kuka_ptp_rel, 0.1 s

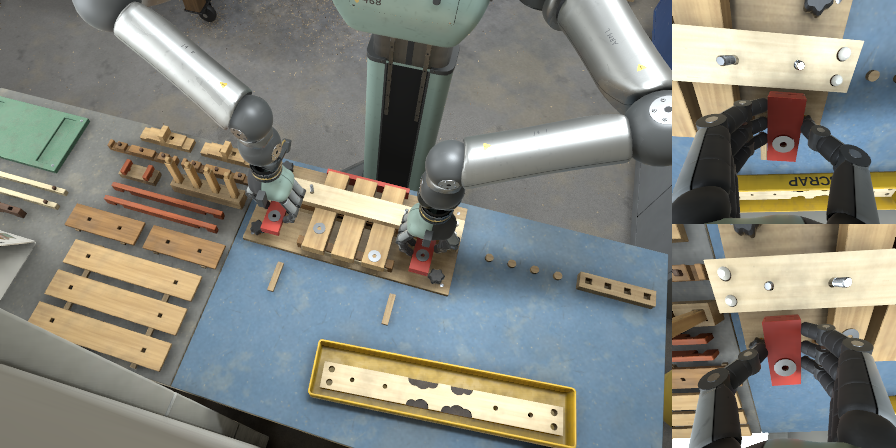R joints 100 37 -121 118 -64 -3 77, 437 -176 87, -1 0 -100, -2 100 0, 35, tips 0 -27 144, 23 26 146, 0 26 146, -23 25 147. L joints 95 34 -113 117 -70 -6 80, 437 150 86, 1 0 -100, 1 100 0, 35, tips 0 28 144, 23 -25 147, 0 -25 146, -23 -25 147. Torso joints 840. Base. Camera 898 126 1064, -42 -15 -90, -29 96 -3

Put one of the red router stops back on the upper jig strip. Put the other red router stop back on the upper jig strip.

R: PTP_REL {A1 0.85, A2 -0.04, A3 0.74, A4 2.09, A5 -0.79, A6 0.36, A7 2.11}
R: GRIP(19.9)
L: PTP_REL {A1 0.72, A2 -0.31, A3 0.72, A4 1.89, A5 -0.77, A6 0.48, A7 2.21}
L: GRIP(20.6)
SET_torso({t1 1.6})
